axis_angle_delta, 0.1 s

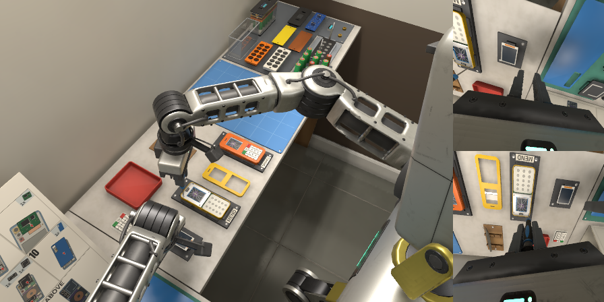R 500 40 110, 0 0 -100, -50 87 0, 16. L 426 178 61, 20 -7 -98, -22 97 -11, 20. Base. Camera 160 307 759, 38 -48 -79, -76 -65 3

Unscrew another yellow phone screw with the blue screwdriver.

right position: 0.0 0.1 0.0; rotation: 0.00 0.00 -1.00 29.9; gripper: 0.0
left position: 0.0 0.0 0.0
base: 0.0 0.0 0.0
